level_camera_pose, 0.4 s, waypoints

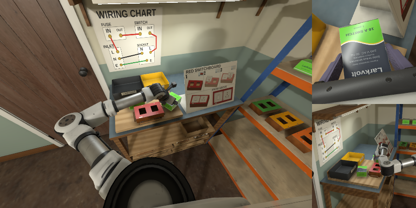R 100 504 497, 43 76 49, 75 1 -67, 87. Base. Camera 600, 0 74 67, 100 0 0
R525626374543576549575501433087 B500500500

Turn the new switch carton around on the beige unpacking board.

R526626372519576562595500470081
